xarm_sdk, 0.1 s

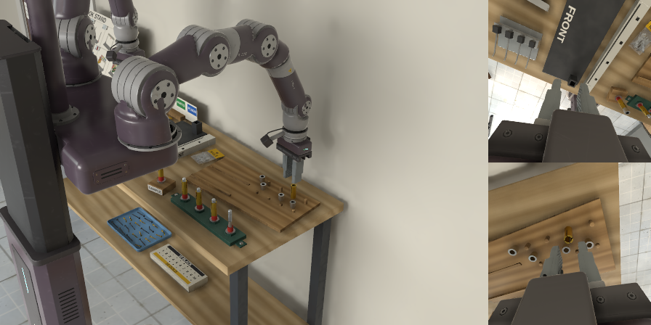R 537 -105 838, -1 0 -100, 0 -100 0, 27. L 320 421 982, 0 0 -100, 34 -94 0, 27. Base. Camera -435 -1180 1749, 51 69 -52, 80 -60 0
right.set_servo_cartesian([536.5, -104.7, 838.4, 179.8, 0.8, -0.1])
right.set_gripper_position(243)
left.set_servo_cartesian([319.9, 421.1, 981.9, 180.0, 0.2, 19.8])
left.set_gripper_position(243)
base.move(0.0, 0.0, 0.0)

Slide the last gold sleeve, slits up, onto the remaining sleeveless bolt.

right.set_servo_cartesian([544.0, -105.1, 824.1, 179.8, 0.3, -0.1])
left.set_servo_cartesian([319.6, 421.1, 981.9, 180.0, 0.2, 19.8])
base.move(-0.2, 0.1, 0.0)
